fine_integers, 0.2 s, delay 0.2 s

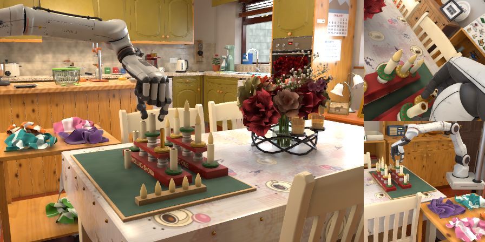R 695 237 961, -1 -2 -100, 80 -59 0, 24, tips 21 35 176, 21 99 178, 9 62 102, -14 56 89, -30 56 82. Camera 695 -863 1136, 8 98 -18, 100 -9 -1
69503,23691,96088,27940,14097,-355,2427,2138,3481,17613,2132,9886,17819,882,6190,10153,-1367,5572,8888,-3049,5579,8172

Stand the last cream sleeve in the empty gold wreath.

69033,23769,98385,28062,13849,-391,2404,2155,3465,17617,2094,9763,17806,882,6190,10453,-1368,5623,9243,-2954,5508,8448
